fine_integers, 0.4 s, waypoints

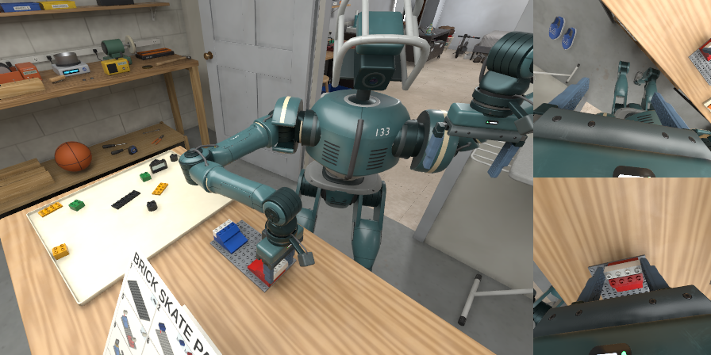R 446 -144 57, 0 -1 -100, 88 -47 0, 63. L 296 192 321, 0 0 -100, 0 -100 0, 110. Base. Camera 825 -71 626, -77 -21 -60, -26 97 0
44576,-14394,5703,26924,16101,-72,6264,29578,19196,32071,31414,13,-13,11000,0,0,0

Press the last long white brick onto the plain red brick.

44320,-14927,5158,26940,16101,-154,5297,29565,19177,32079,31418,14,-12,11000,-8,-17,-1
